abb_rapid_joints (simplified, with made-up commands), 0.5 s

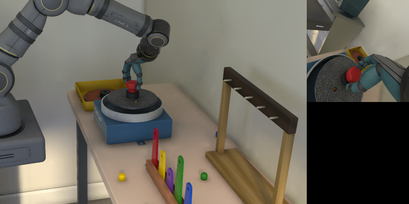R joints 1 31 -9 85 39 83 -124, 478 35 156, 1 0 -100, -22 98 0, 50, tips 13 8 104, 18 70 105, 4 70 105. Torso joints 545. Base. Camera -46 -1359 742, 36 84 -40, 93 -37 5
MoveAbsJ [1.4,30.7,-9.0,84.6,38.5,83.2,-123.7], v10, fine, tool0;
g_MoveTo 49.8;
Set_thumb [13.1,7.8,104.4];
Set_index [18.1,70.3,105.3];
Set_middle [3.9,70.1,105.2];
Set_torso [545.1];
Set_base [0.0,0.0,0.0];

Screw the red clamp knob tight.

MoveAbsJ [1.0,41.3,-4.1,67.4,26.0,100.6,-142.0], v150, fine, tool0;
g_MoveTo 50.2;
Set_thumb [13.2,7.7,104.4];
Set_index [18.1,70.5,105.3];
Set_middle [3.9,70.0,105.2];
